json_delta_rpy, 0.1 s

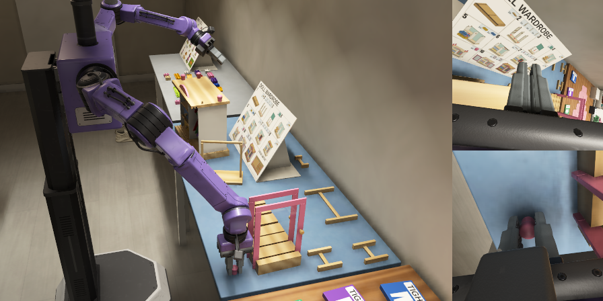R 400 -577 21, -1 0 -100, 100 1 -1, 20. L 574 267 384, 63 -50 -60, 9 -72 69, 4. Base. Camera 125 -1505 962, 23 84 -49, 97 -25 1

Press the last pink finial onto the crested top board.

{"right": {"position": {"x": -2.4, "y": 7.0, "z": 13.9}, "grip": 0.00}, "left": {"grip": 0.08}}
